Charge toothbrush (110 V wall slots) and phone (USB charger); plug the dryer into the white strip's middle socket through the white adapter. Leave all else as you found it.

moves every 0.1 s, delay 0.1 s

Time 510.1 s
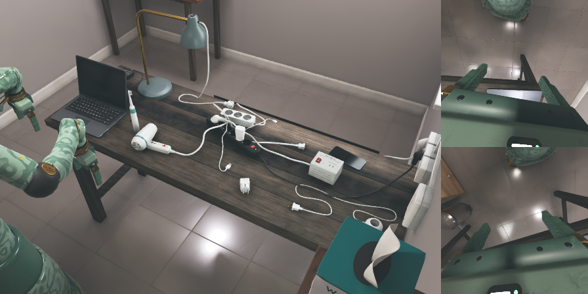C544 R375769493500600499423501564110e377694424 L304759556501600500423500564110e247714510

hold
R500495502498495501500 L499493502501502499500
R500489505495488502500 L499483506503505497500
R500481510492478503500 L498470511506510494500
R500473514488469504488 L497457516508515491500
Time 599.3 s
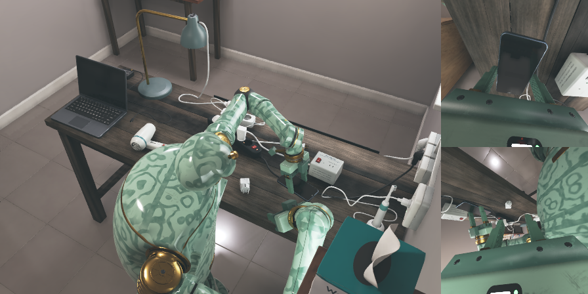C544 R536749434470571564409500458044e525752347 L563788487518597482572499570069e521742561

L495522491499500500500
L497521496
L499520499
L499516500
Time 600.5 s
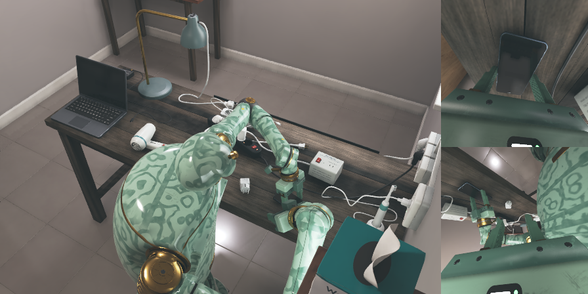C544 R536749434470571564409500458044e525752347 L562803483518597481572500569069e521749559

L500505500500500500500
L499505500
L499504500
L499499500
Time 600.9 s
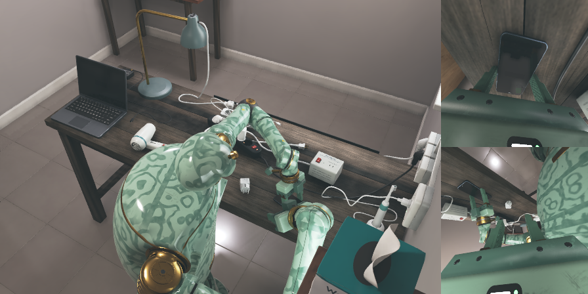C544 R536748434470571564409500458044e525752347 L562805483518597481572500569069e521749559

hold
hold
hold
hold
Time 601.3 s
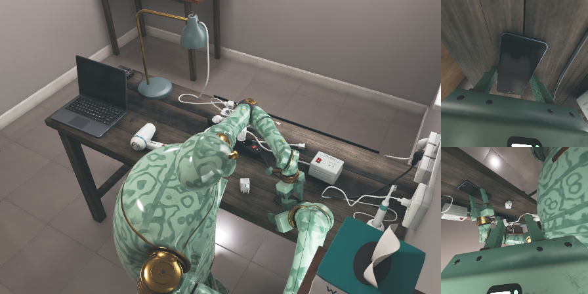C544 R536749434470571564409500458044e525752347 L562805483518597481572500569069e521749559

hold
hold
L499499500500500500518
hold
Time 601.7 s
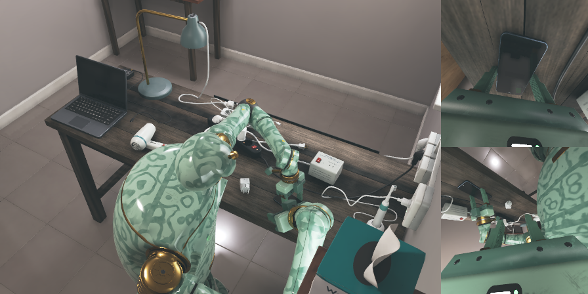C544 R536749434470571564409500458044e525752347 L562805483518597481572500569069e521749559

hold
hold
hold
hold
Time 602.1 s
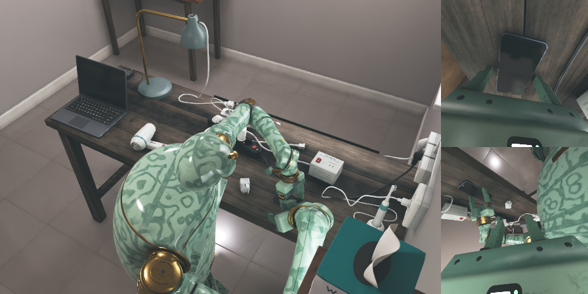C544 R536749434470571564409500458044e525752347 L562805483518597481572500569087e521749559

L500500500500500500504
hold
hold
hold
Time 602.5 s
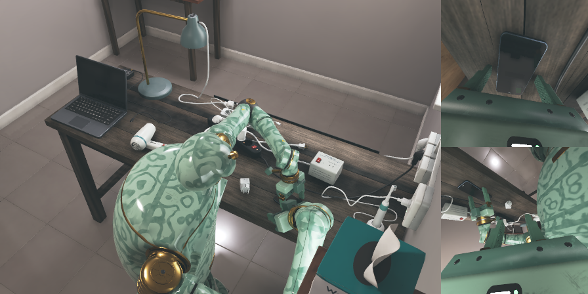C544 R536749434470571564409500458044e525752347 L562805483518597481572500569091e521749559

L499499500
hold
hold
hold
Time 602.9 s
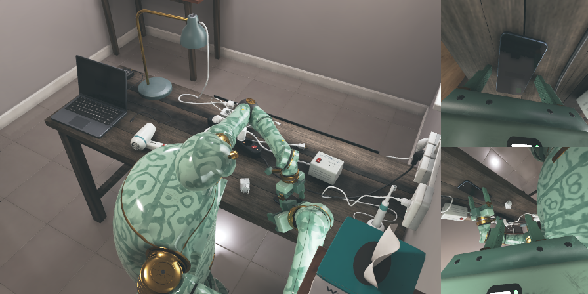C544 R536749434470571564409500458044e525752347 L562805483518597481572500569091e521749559

L500491500
L500481500
L499472500
L499467500
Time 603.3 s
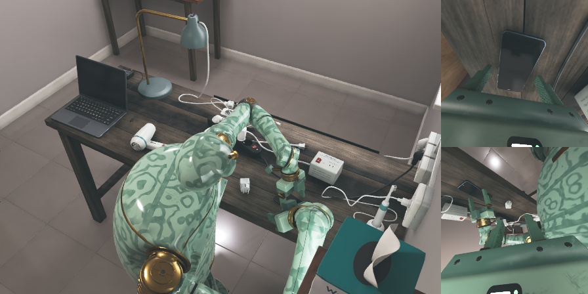C544 R536749434470571564409500458044e525752347 L562799483518597481572500569091e521747560

L500468500
L500472500
L500480500
L500487500
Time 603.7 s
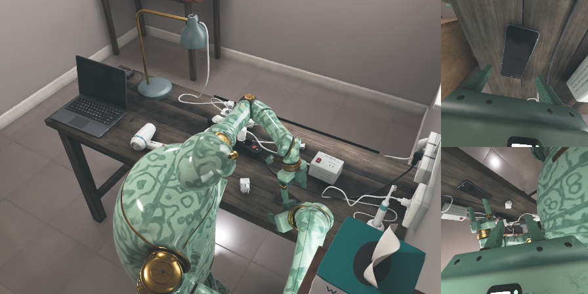C544 R536749434470571564409500458044e525752347 L562787483518597481572500569091e523744559

L500494500
hold
L499499500
hold
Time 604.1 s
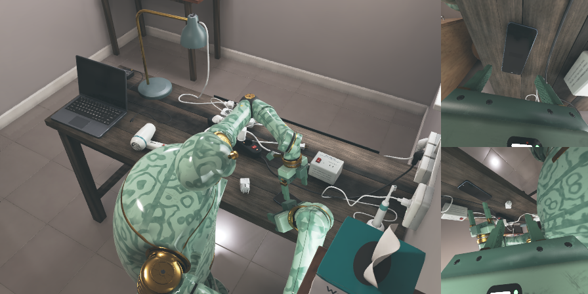C544 R536749434470571564409500458044e525752347 L562785483518597481572500569091e523744559

B500500501
B498501509
B495502523
B492503539
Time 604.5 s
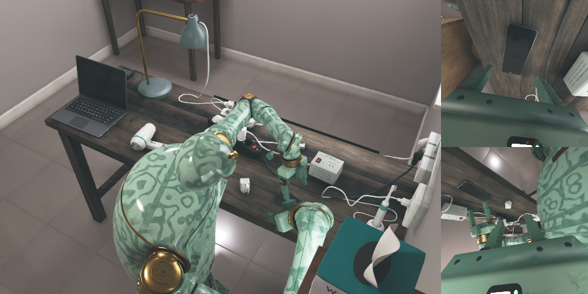C544 R536749435469571564410500456044e527752350 L561785486518597482571500570091e519744562

B489504553
B486504564
B485504570
B485505570
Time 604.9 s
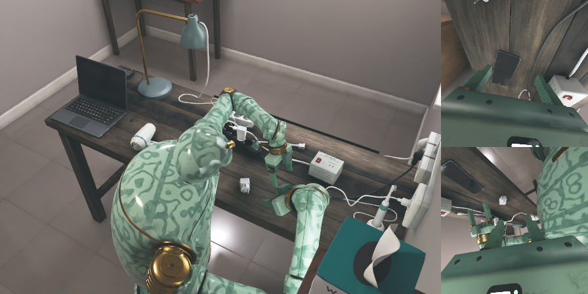C544 R531749453459571558418500442044e537752368 L547785507521597485559500581091e491744576

B486505566
B488504558
B491503546
B493502531
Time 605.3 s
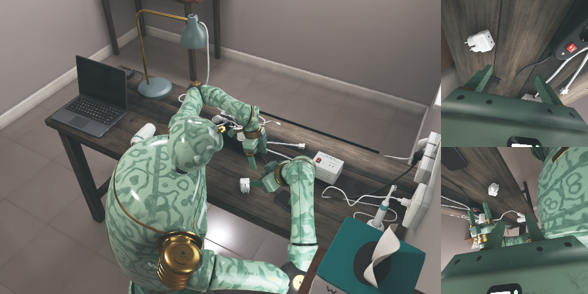C544 R522749471449571549430500428044e543752388 L528785527523597489543500590091e463744584

hold
hold
hold
hold
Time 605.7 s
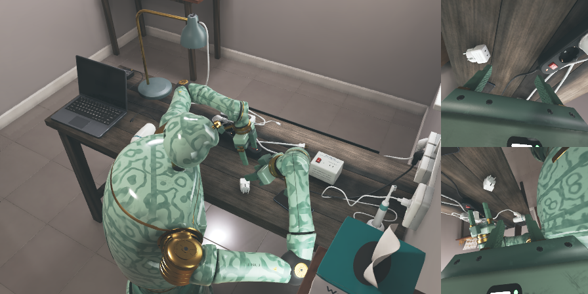C544 R519749474448571547433500426044e543752390 L524785530524597489540500592091e458744585

hold
hold
hold
L501490502500501500500
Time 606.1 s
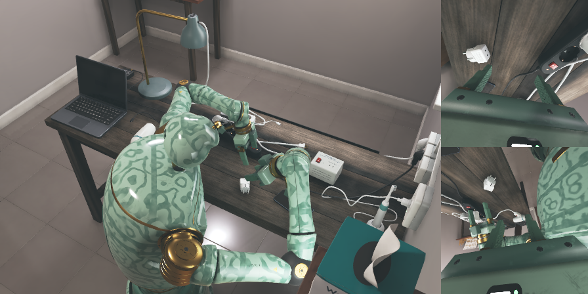C544 R519749474448571547433500426044e543752390 L524785530523597490540500592091e459744585

L501479504
L503465507501502501500
L505454510501503502500
L507447514501504502500
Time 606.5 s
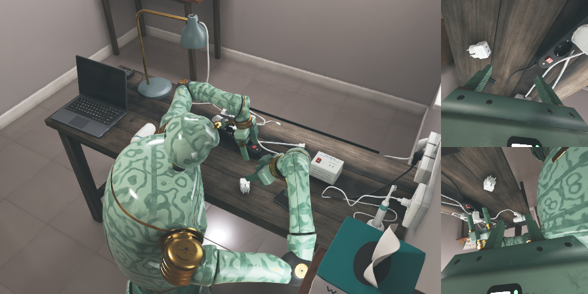C544 R519749474448571547433500426044e543752390 L524776532523597489541500591091e460742585

L508446518501505502493
L513453528501506502500
L520466540502506502490e510484499
L525482549502505503500e504485500
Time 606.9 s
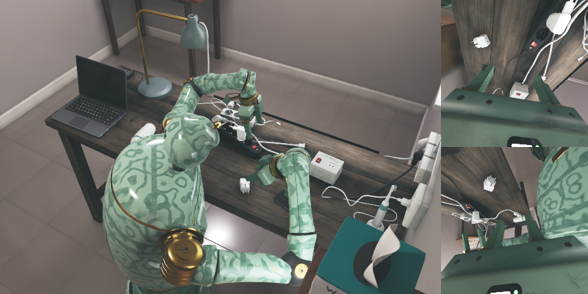C544 R519749474448571548433500426044e543752390 L528755540519597489548500588084e468738584

L526493555502504502490e505489499
L527499556502504502500e510495498
L528500556502504501490e514494497
L528500556502504501500e519492495
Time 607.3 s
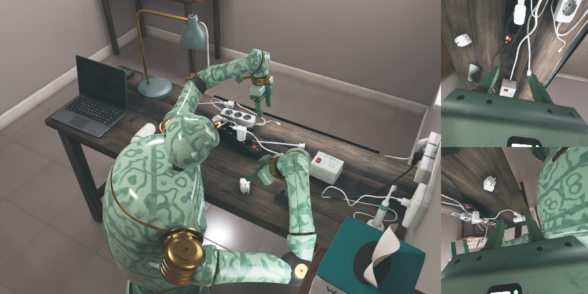C544 R519749474448571548433500426044e543752390 L541750564515598489555501584054e473733583

L527501557502504501489e524491493
L527505557502504501500e531494490
L526512554503504501500
L520528543503505502500
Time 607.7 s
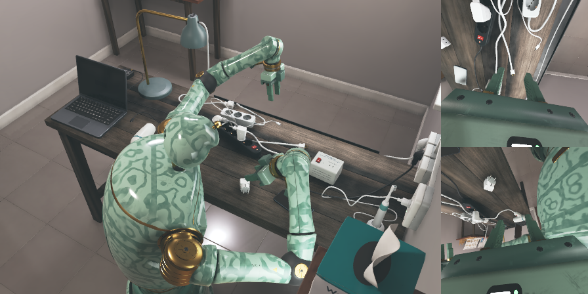C544 R519749474448571548433500426044e543752390 L552751584512599489559502580043e482730580

L514544531503505502500
L508555520503505501500
L505559514503504501500
L504559511503504501500
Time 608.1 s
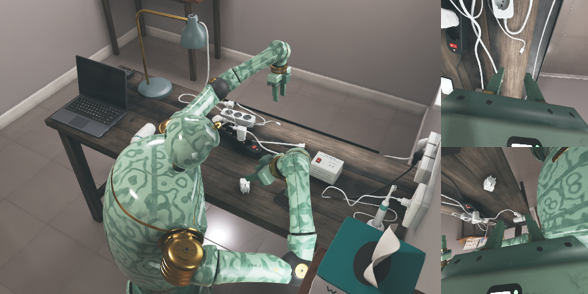C544 R519749474448571548433500426044e543752390 L559770599508599491566501575043e491740576

L504554509503504501500
L502544507
L501534506502502500500
L501524504
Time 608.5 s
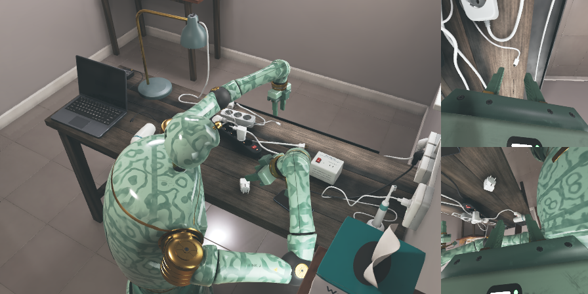C544 R520749474448571548433500426044e543752390 L561791602507600493569501572043e493747574

L501515503501501500500
L500507502
hold
hold
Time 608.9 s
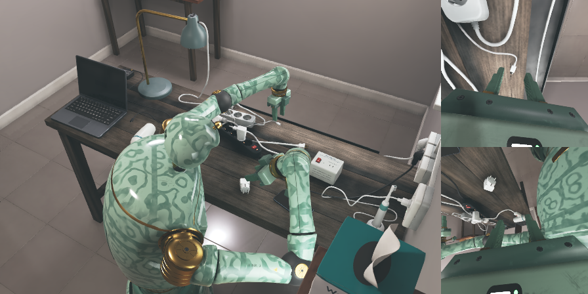C544 R520749474448571547433500426044e543752390 L561797603506600494570500571043e493749573

hold
L499508499500506500495
L498517499500510500482
L498518500500508500500
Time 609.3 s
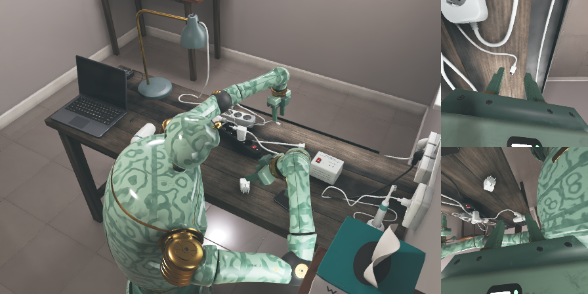C544 R519749474448571548433500426044e543752390 L561799603506600494574500567026e494750573

L499513500500504500500
L500507500
hold
L499499500
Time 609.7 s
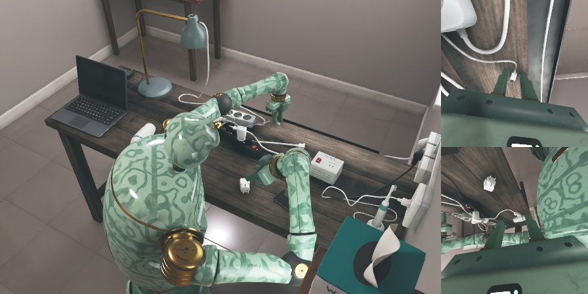C544 R519749474448571548433500426044e543752390 L561804603505600493578500563025e494752572

hold
hold
hold
hold
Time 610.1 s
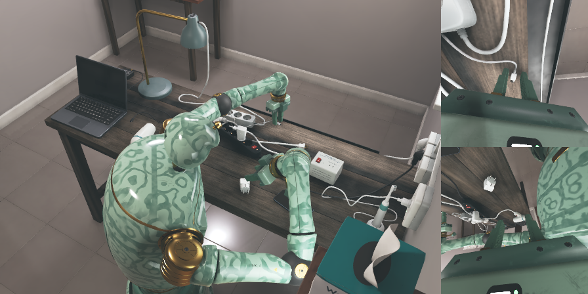C544 R519749474448571547433500426044e543752390 L561804603506600493578500563025e494752572

L500501500
L500503500500499500500
L500504500
L499505500
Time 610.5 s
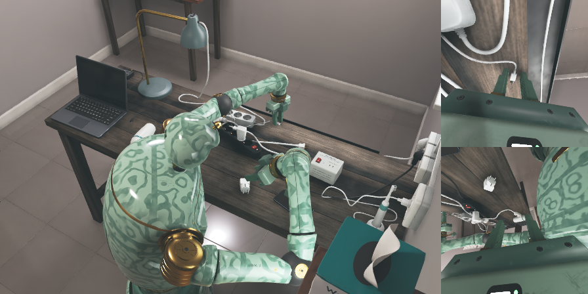C544 R520749474448571547433500426044e543752390 L561805603505600493577500564025e494752572

L499505499
L499499500
hold
hold
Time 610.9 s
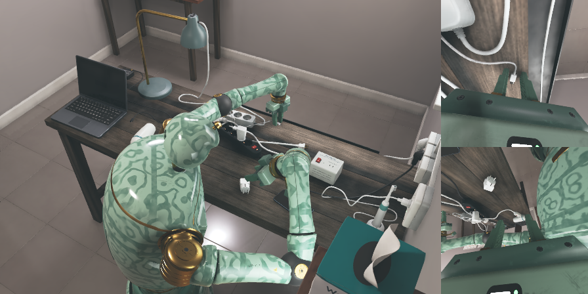C544 R519749474448571548433500426044e543753390 L561805603505600494577500564025e494752572

hold
hold
hold
hold
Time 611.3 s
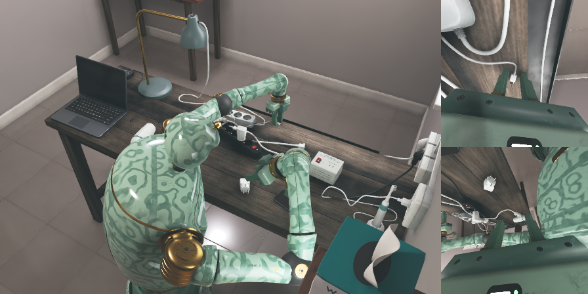C544 R519749474448571548433500426044e543752390 L561805603505600493577500564025e494752572

L499499499500500500475
hold
hold
L500499500
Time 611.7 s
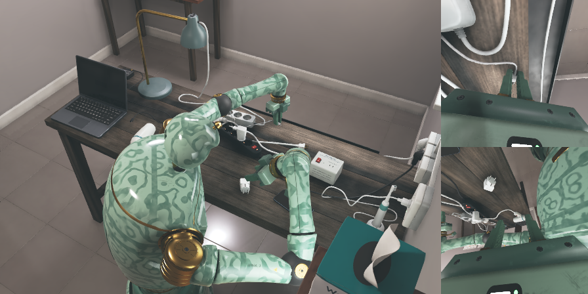C544 R519749474448571547433500426044e543752390 L561805603505600493577500564011e494752572

hold
hold
hold
R507506501499506499504 L499489500
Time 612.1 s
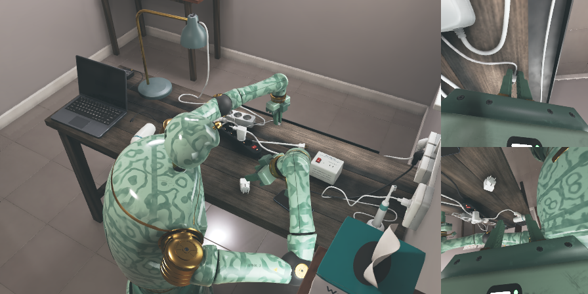C544 R519749474448571547433500426044e543752390 L561805603505600493577500564011e494752572

R517515502499514499512 L500478499
R528525502498523499500 L502469491
R537531503497530498504 L505467480
R543536503496535498500e492523482 L508470464500499500500
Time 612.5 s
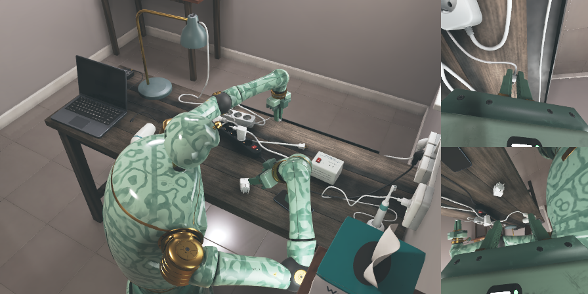C544 R528756475461573557417499444060e542758384 L561796601506600494577500564011e493749573

R546539503496537498500e490524485 L511474450
R548541502496538498500e490522489 L508480441499499500500
R548541501495538498500e491519493 L503485437499499500500
R545538500495537499500e493516499 L495492437499499501500
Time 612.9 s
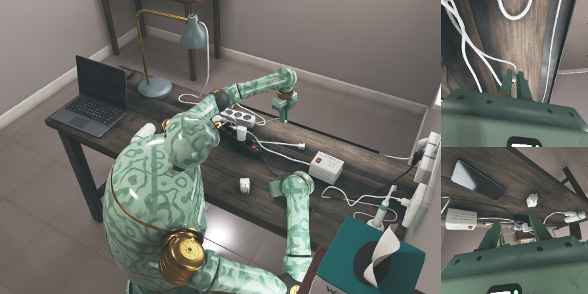C544 R548773476495577563400499494060e538768380 L565786580506600495576499565011e490748575

R542536500496535500500 L490497437499499501500
R535530499497529500500 L487500437498499500500
R528524499497524500500 L485501436498498500500
R519516499498517500500 L485501436
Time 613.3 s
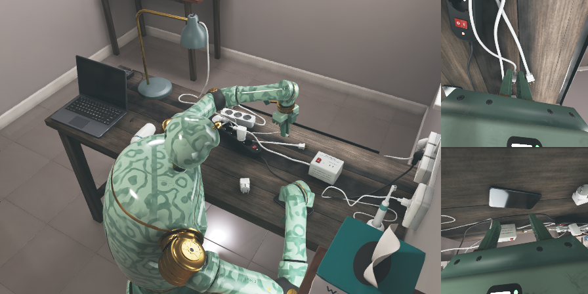C544 R564788475522581554408499538060e536772382 L560785554507600494575499566011e489748576

R512510499499511500500 L485501436499499501500
R506505499 L485502436499499501500
L484502437
L481505438499499500500
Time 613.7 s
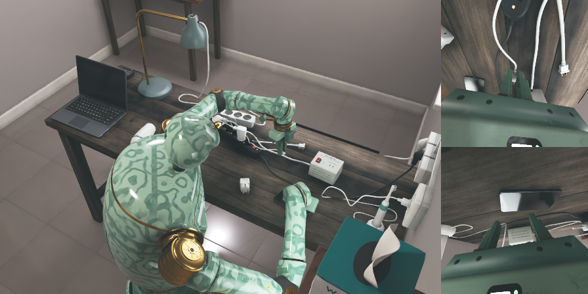C544 R569792475529582550414500551060e535773383 L554785528506600494573499568011e494748573

L479507439499498500500
L477510444
L477511450499499500500e520509483
L480510459
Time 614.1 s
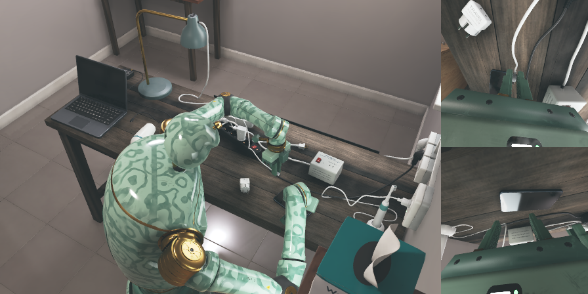C544 R569792475529582550414500551060e536773383 L544789505507600494572499569011e503750566

L484508467
L489505477
L493503486499499500500
L496502494
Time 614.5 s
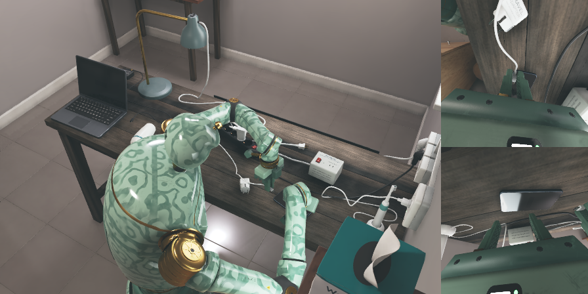C544 R569792475529582550414500550060e536773383 L538792492507600494572499569011e508751561

L498501498
hold
hold
R500506504500501500471
